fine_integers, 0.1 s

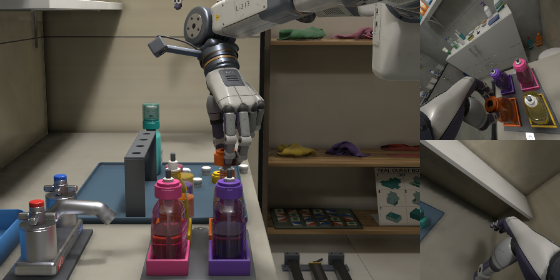R 569 -258 393, 0 0 -100, 100 0 0, 96, tips 15 -12 123, 21 106 124, 4 106 125, -13 107 122, -28 104 102. L 390 460 151, 0 0 -100, 54 -84 0, 30, tips 15 -24 124, 24 -70 125, 6 -68 125, -10 -43 56, -22 -42 51. Base. Camera 244 1483 377, 16 -97 -19, -99 -17 0
56896,-25812,39343,-22211,-22218,-9,9600,1499,-1203,12307,2109,10564,12424,397,10632,12533,-1252,10667,12163,-2813,10435,10223,39000,46023,15141,-30151,-8745,6,3024,1510,-2375,12409,2404,-6952,12541,633,-6845,12478,-970,-4308,5570,-2186,-4158,5098,0,0,0

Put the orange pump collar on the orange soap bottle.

56893,-25809,39345,-22211,-22219,-14,9600,1492,-1201,12307,2113,10562,12425,393,10631,12533,-1256,10666,12164,-2815,10434,10224,38983,46011,14185,-30153,-8749,9,1574,1877,-5331,11411,2218,-5246,12042,580,-5546,11980,-979,-4331,5552,-2138,-4117,5144,2,-7,-1
